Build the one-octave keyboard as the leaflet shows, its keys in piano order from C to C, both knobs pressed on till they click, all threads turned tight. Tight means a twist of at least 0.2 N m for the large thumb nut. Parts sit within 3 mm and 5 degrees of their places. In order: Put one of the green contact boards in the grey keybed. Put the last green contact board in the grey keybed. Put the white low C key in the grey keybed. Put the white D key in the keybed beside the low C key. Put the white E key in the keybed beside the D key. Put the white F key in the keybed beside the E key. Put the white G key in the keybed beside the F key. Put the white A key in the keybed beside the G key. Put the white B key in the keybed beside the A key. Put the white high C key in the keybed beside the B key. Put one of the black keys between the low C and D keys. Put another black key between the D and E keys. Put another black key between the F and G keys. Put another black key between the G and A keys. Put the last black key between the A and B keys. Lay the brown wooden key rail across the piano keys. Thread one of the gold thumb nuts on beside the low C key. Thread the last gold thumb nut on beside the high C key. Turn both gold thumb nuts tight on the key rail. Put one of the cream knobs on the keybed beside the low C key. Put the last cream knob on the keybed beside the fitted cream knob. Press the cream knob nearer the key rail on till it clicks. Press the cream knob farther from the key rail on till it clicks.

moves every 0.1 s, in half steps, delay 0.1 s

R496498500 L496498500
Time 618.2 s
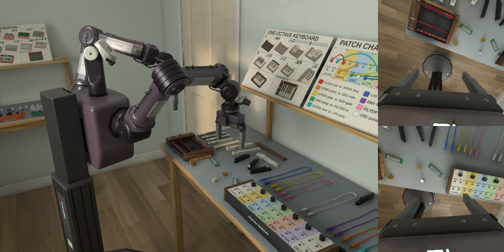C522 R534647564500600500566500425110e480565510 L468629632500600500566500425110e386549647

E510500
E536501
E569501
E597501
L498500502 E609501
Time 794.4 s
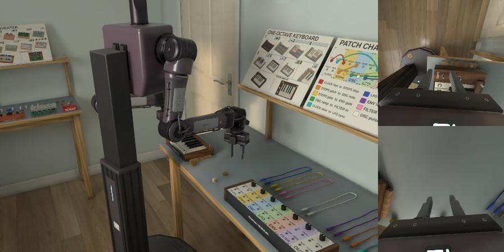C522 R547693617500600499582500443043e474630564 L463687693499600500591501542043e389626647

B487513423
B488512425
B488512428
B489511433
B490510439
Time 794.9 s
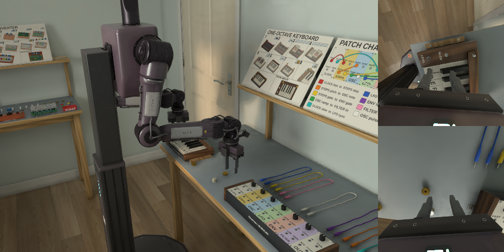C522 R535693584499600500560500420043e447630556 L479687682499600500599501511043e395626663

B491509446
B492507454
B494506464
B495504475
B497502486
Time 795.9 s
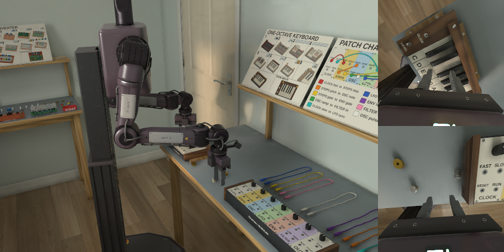C522 R522693566499600500547500412043e433630555 L488687671499600500600501492043e400626671

R505500527500450500500 L513508417
R510502536500432500500 L519510396500498500500
R515502543502420500500 L521510384
R516502546502416500500 L522512380
R514502549500414500500 L521514384
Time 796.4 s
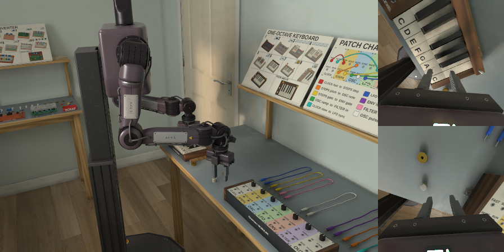C522 R525693576499600500589501454043e440631555 L493690645499600501600501492043e414630676

R512502549500414498500 L515518403
R512502547502414498500 L510524431498498498500
R512502547502412500500 L505528462
R514500549500414500500 L501528486498500500500
R514500549500418500500 L498516498
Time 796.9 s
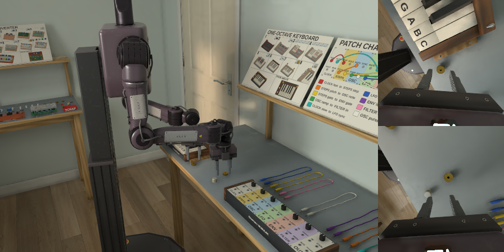C522 R529694589500600500593500536043e451631556 L496697625500600501600500493043e421631667

R512502545500422500500
R508504536500438500500 L498500502
R506508525500456500500
R502514513502474500500
R499518504502490500500
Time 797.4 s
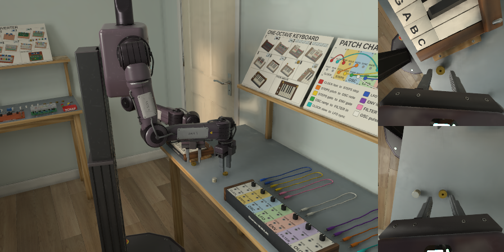C522 R532696599500600499558501582043e461630556 L496699625500600500600500493043e420631667

R500512502
hold
hold
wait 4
R496498501
hold
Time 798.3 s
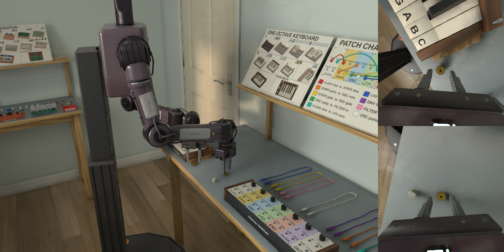C522 R533698599500600500556500583043e462630555 L496699625500600500600500493043e420631667

hold
hold
R497506504 L498506502
R497514506498500498500 L497514504498500498500
R498518502 L497518504
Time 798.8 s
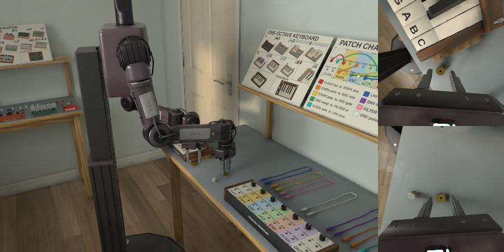C522 R532700600500600500556500583043e462630555 L496700626500600500600500493043e420631666

R496518499500500500460 L498518502500500500460
R498510500500500500460 L496510499500500500460
R500502502500500500460 L498502500500500500460
R498498502
R498498502500500500461 L498498502500500500472
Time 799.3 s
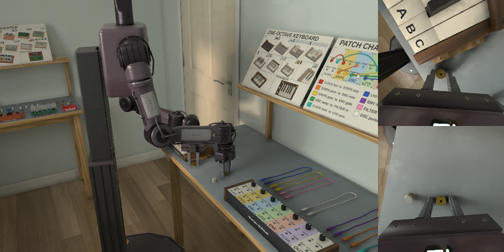C522 R532703600500600500556500583031e463629552 L496703626500600500600500493024e419631664

hold
R498496500 L498496500
R498484500 L500486500
R498470500500498498500 L500474502
R496456497500496500500 L499458504500496500500
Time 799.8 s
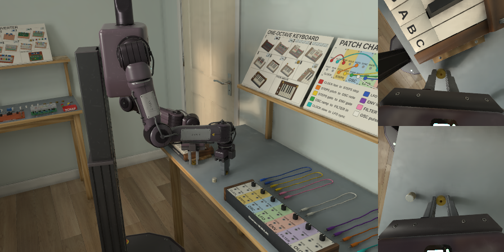C522 R532699600501600500555500583023e462629553 L496700626500600500600500493022e419631666

R496452487500490500500 L501448508500490500500
R498466465500476500500 L506460523500472500500
R498486441500460500500 L514478537500454500500
R499498416500444500500 L522484549500434500500
R499498404498436500500e489500484 L524482557500420500500
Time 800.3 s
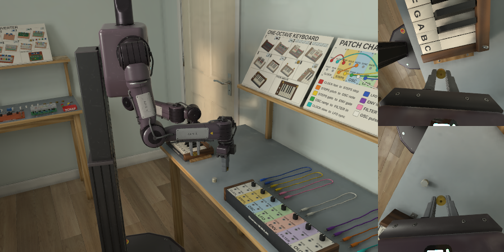C522 R532693590501600500534500594023e458630556 L499691632500600500598500520022e421631670

R500498411498440502500e485502493 L527482564500412500500
R496498430500450502500e491500496 L526482568500410500500
R499496451500464500500e497500495 L526484570500412500500
R497496471498478500500e499500496 L524484567500416500500
R498498487498490500500e500500498 L520484556500428500500
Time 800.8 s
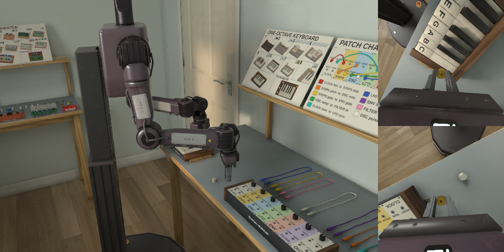C522 R532692569500600500487500599023e455630553 L507686652501600499542500591022e428631673

R498498498e502500498 L517488544500444502500e522498516
L511492530502460500500e511500508
L505494519502476500500e504500503
L501496508500490500500e504500499
Le505502497
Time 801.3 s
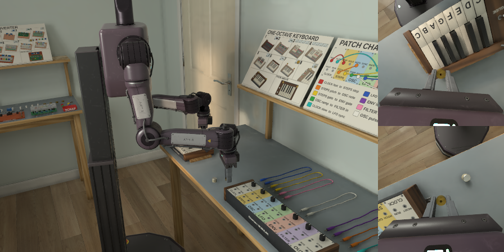C522 R532692569500600499486501599023e455630553 L510684659500600500510500599022e430630676

hold
hold
B500501501
B500506510
B501515526
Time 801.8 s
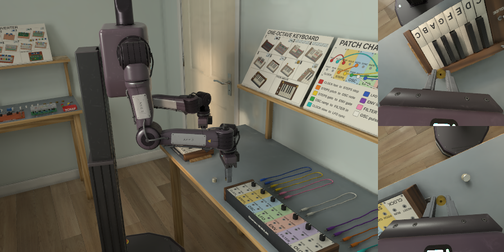C522 R533692571500600500485500599023e455631555 L510684660500600500509500600022e430631677

B501524543
B501531555
B500535561
B500534558
B501528548
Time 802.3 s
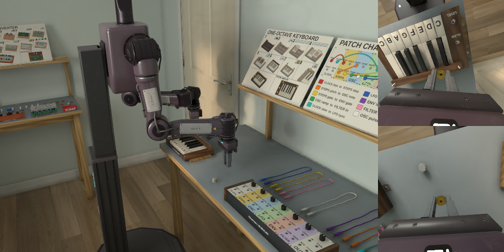C522 R534692612500600499465501594023e462631579 L494685695500600499489501599022e412631693

B501518534
B500508516
hold
hold
hold
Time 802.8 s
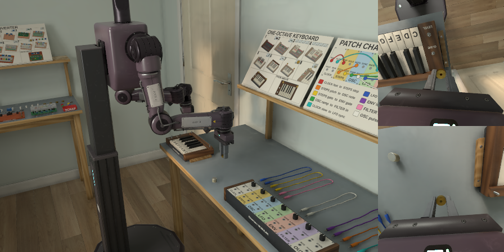C522 R533692623500600500459501591023e463631587 L487684703500600500483500598022e406631698

hold
hold
hold
hold
hold
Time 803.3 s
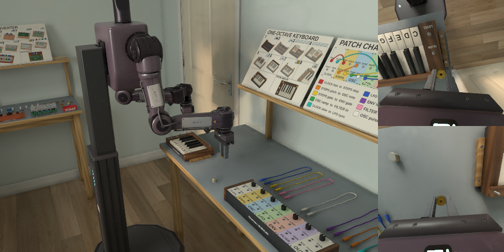C522 R533692623500600499459501591023e463631586 L487684704500600500483500599022e407631698

R491494509500496500500 L501496494500494500500
R484488523500490500500e484502519 L504492491500488500500
R471478546500482500500e469502532 L511488487500478500500
R456470568500474500500e466500539 L513486482500468500500e518498513
R445464582500466500500e466498542 L513490482500470500500e517498506
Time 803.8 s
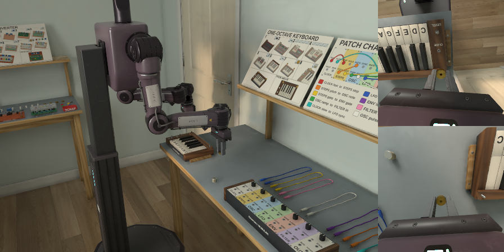C522 R529689630500600500450500587023e459631591 L490683701500600500470500595022e409630700

R443462586500464500500 L510496485500476500500e517500497
R453470573500470500500e482496531 L507506490500486500500
R465482554502478501500e492498516 L502516496
R479500530502488501500 L499514497
R490516511500494500500 L499508497501500498500
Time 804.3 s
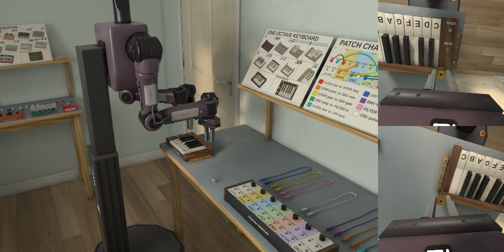C522 R516682650500600500429500570023e452630599 L492684699500600500456500590022e411630698

R497518501 L496504498
R498510499 L496502498
R498504499
R498502499
hold
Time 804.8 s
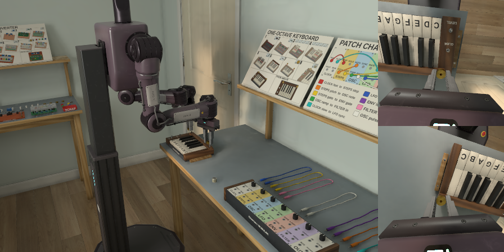C522 R516685650500600500428500569023e454631596 L492686698500600500456500590022e411630696

hold
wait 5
R501500503 L505500503
R505502507 L511502505
R507504508 L511502505
R505504507 L509502504
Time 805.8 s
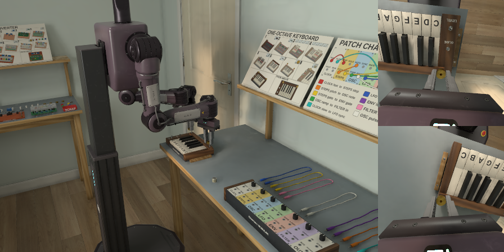C522 R517686651500600500428500569023e457631596 L493686699500600500456500590022e413630694

R501504503 L505504503
R498506499 L501506503
R498506499 L498508499
R498506499 L496506498
R498510499 L498508499
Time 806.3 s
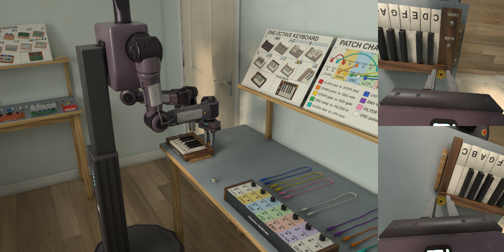C522 R517688652500600500428500569023e458631595 L495688700500600500456500590022e414630692

R498512499 L498512499
L498508499
R498500499
hold
hold
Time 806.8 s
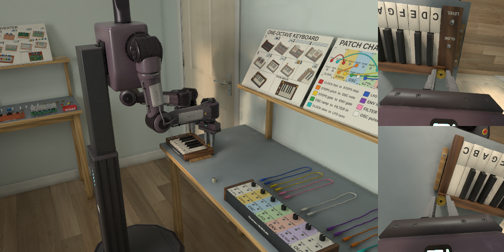C522 R517690652500600500428500569023e460631593 L494690700500600500456500590022e414630689

R500500500502520501500 L498500499500518500500
R500500500502542501500 L498500499500542500500
R500500500500572500500 L498500499500572500500
R500500500500598500500 L498500499500598500500
R500500500500608500500 L498500499500608500500
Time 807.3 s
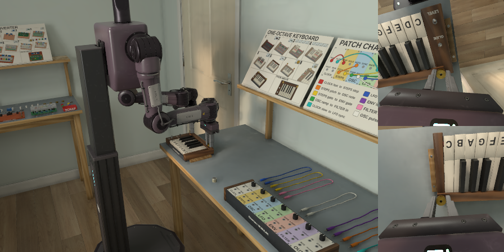C522 R517690652500600500472500596023e458631592 L495690700500600500507500600022e411631689

R500500500500610500500 L500500500502610501500
R501500498500610500500 L500500500502610501500
R499500497500610500500 L499500502500610500500
R499500497500610500500 L499500502501610498500
R499500497500610500500 L499500502501610498500
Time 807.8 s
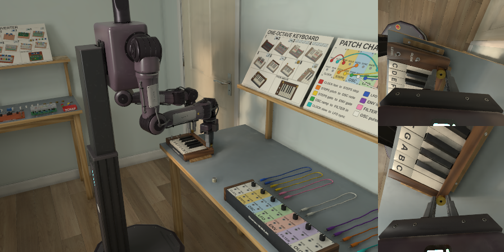C522 R517690652500600500570500571023e455631589 L494690700500600500590500543022e406631689

R499500497500610500500 L499500502500610500500
R499500497500610500500 L499500502501610498500
R499500497500610500500 L501500503501608498500
R497500496500610500500 L501500503501610498500
R497500496500610500500 L502500501501610498500
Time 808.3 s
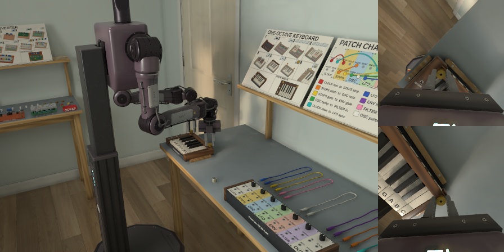C522 R518690652500600501596500473023e454631588 L494690700500600500581500442022e405631689

R497500496500610500500 L502500501501610498500
R497500496499610502500 L502500501501610498500
R497500496499610502500 L502500501501610498500
R496500498500610500500 L502500501501610498500
R496500498500610500500 L502500501501610498500
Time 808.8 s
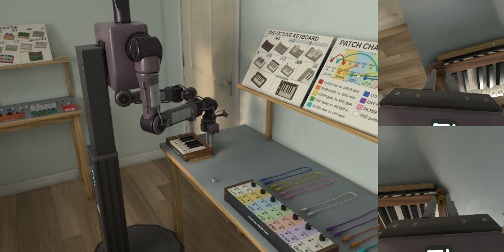C522 R518690652501600500523500403023e456631589 L494690700500600500489500401022e406631689

R496500498501610503500e515498525 L503500499501610498500
R496500498501610503500 L503500499501610498500
R496500498500610500500 L503500499501610498500e533498514
R496500500500610500500 L503500499501610498500
R496500500502610501500e507496523 L501500498501610498500
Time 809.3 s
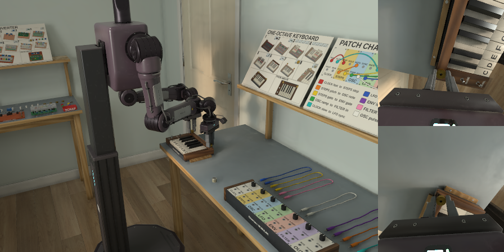C522 R518690652500600500426500432023e460631594 L494690700500600500408500461022e413631690

R497500501502610501500e497498514 L501500498501610498500e514496513
R497500501502610501500e497498507 L501500498500610500500e503498508
R497500501500610500500e497500507 L501500498500610500500e501500507
R497500501500610500500e499500506 L501500498500610500500e502500505
R497500501502604501500e497500505 L501500498500606500500e501500503
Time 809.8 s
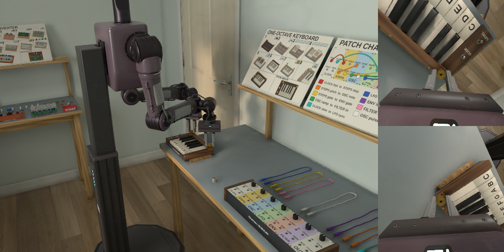C522 R517690652500600500402500521023e460630595 L494690700500600500415500552022e415630692

R499500502500582500500e499502506 L498500499500582500500
R500500500500554500500 L498500499500554500500e505500504
R500500500502526501500 L498500499500528500500
hold
R500500500500500500500
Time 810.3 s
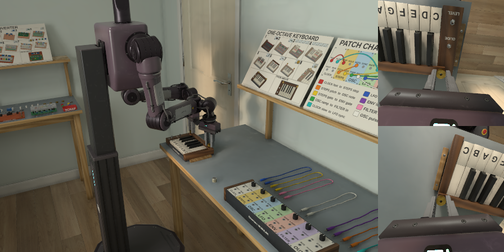C522 R517690652500600500428500569023e461630596 L495690700500600500456500590022e415630692

hold
hold
R500500500501498498513 L498500499500500500515
hold
hold
hold
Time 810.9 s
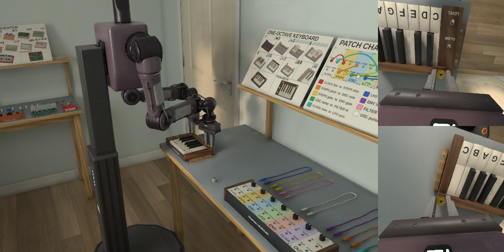C522 R517690652500600500428500570023e460630596 L495690700500600500456500590022e415630692

hold
hold
R498498499500496500500 L498498499500496500500
R498498499500480500500 L498498499500480500500
R498498499500460500500 L498498499500460500500
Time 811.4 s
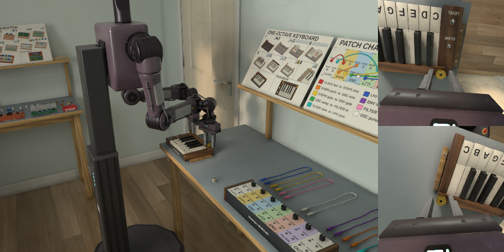C522 R518690652500600500427500569036e460630596 L494690700500600500455500589037e415630692

R498498499500430500500 L499498497501430498500
R498498499500402500500 L501498498501402498500
R499500497500392500500 L498500499500392500500
R498500499500390500500 L498498499500390500500
R498498499500390500500 L498498499500390500500
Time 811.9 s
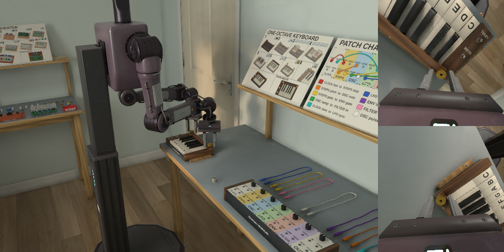C522 R517690652500600500400500492036e458631591 L495690700500600500404500526037e409631689

R499498497502390501500 L500500500500390500500
R499500497502390501500 L498500499500392500500
R497500501500390500500 L498498499501390498500
R498498499501390498500 L498498499501390498500
R498498499502390501500 L498500499500390500500
